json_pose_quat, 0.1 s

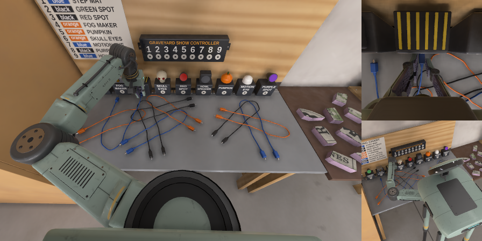R 784 225 42, 26 1 -96, 1 -100 0, 17. Base. Head 1 53. Camera 230 2 542, 60 1 -80, 2 -100 0
{"arm": {"position": [0.784, 0.225, 0.042], "rotation": [0.003, -0.991, -0.006, -0.133], "gripper": 0.017}, "base": [0.000, 0.000, 0.000], "head": [0.022, 0.926]}

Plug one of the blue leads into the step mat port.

{"arm": {"position": [0.778, 0.225, 0.054], "rotation": [0.002, -0.991, -0.006, -0.134], "gripper": 0.026}}
